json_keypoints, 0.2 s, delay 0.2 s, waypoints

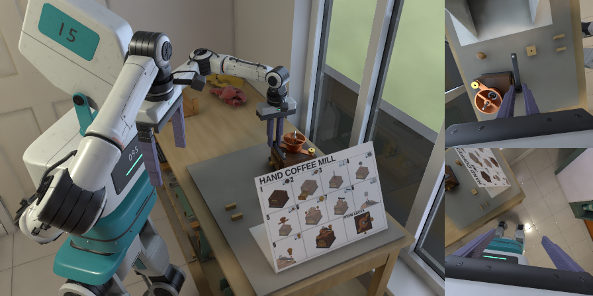R 294 -83 483, 0 0 -100, 0 -100 0, 128. L 448 441 189, -1 -1 -100, -82 -57 1, 20. Base. Camera 615 -675 1001, -25 76 -60, 96 28 -4
{"right": {"points": [293.9, -83.1, 603.3, 293.9, -9.0, 483.4, 293.8, -157.0, 483.3]}, "left": {"points": [448.6, 442.8, 308.7, 431.3, 429.7, 189.0, 464.4, 452.3, 188.4]}, "base": [0.0, 0.0, 0.000]}

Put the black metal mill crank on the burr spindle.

{"right": {"points": [293.6, -83.9, 603.1, 293.6, -9.8, 483.2, 293.6, -157.8, 483.0]}, "left": {"points": [501.3, 509.3, 338.7, 486.7, 499.7, 218.8, 515.2, 517.7, 218.6]}}
